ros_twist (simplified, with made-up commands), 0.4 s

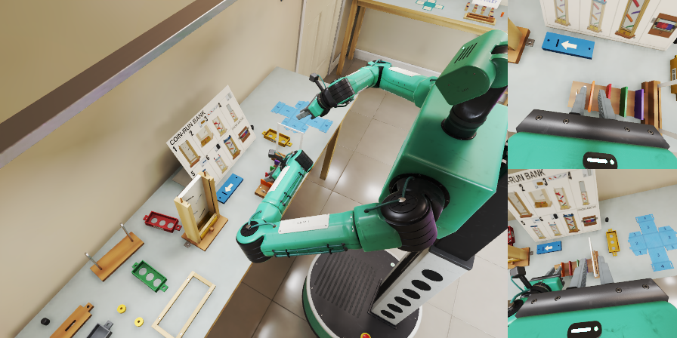R 527 -153 1091, 62 0 -78, 0 -100 0, 22. L 558 32 873, 60 2 -80, 2 -100 -1, 23. Base. Camera 178 753 1936, 33 -53 -78, -85 -53 -1

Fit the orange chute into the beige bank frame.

right_twist: {linear: {x: 0.000, y: 0.001, z: 0.000}, angular: {x: 0.00, y: 0.00, z: 0.00}}
right_gripper: {position: 0.022}
left_twist: {linear: {x: 0.001, y: -0.007, z: -0.010}, angular: {x: 0.00, y: 0.00, z: 0.00}}
left_gripper: {position: 0.023}
cmd_vel: {linear: {x: 0.000, y: 0.000}, angular: {z: 0.000}}
